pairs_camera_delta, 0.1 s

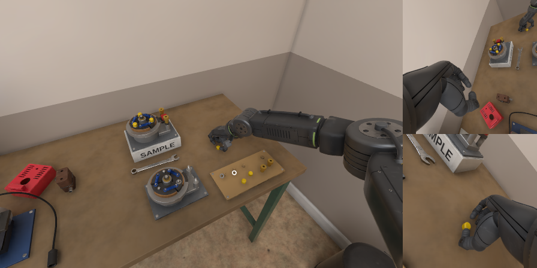R 64 50 728, 0 73 68, -68 -50 54, 13, tips 15 21 91, 14 58 92, 5 36 63, -8 34 56, -18 33 50. L -442 -57 316, 0 73 68, -28 66 -70, 4, tips 15 -27 91, 15 -51 91, 6 -36 63, -8 -34 55, -18 -33 50. Base. Camera 541, 0 -73 -68

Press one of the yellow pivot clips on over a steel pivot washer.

R: position x=+0 y=+6 z=+5 rotation rx=+0.1 ry=+0.0 rz=-0.1 grip=-1 thumb thumb_x=+0 thumb_y=+0 thumb_z=+0 index index_x=+0 index_y=+0 index_z=+0 middle middle_x=+0 middle_y=+0 middle_z=+0 ring ring_x=+0 ring_y=+0 ring_z=+0 little little_x=+0 little_y=+0 little_z=+0 | L: position x=+0 y=+0 z=+0 grip=+1 thumb thumb_x=+0 thumb_y=+0 thumb_z=+0 index index_x=+0 index_y=+0 index_z=+0 middle middle_x=+0 middle_y=+0 middle_z=+0 ring ring_x=+0 ring_y=+0 ring_z=+0 little little_x=+0 little_y=+0 little_z=+0 | base forward=+0 left=+0 turn_left=+0.0
